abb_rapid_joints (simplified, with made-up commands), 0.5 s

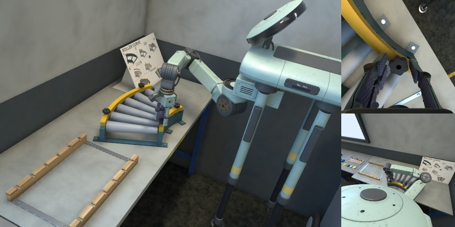R joints 34 103 -68 132 -66 97 49, 493 187 901, 0 0 -100, -80 60 0, 44. Torso joints 577. Base. Camera 73 1287 1668, 28 -80 -53, -90 -41 14
MoveAbsJ [34.0,102.6,-68.0,131.6,-65.9,97.4,48.6], v10, fine, tool0;
g_MoveTo 43.5;
Set_torso [576.9];
Set_base [0.0,0.0,0.0];

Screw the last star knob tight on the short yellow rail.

MoveAbsJ [33.5,101.5,-67.6,131.5,-66.3,98.5,-19.6], v10, fine, tool0;
Set_base [0.0,0.2,0.0];
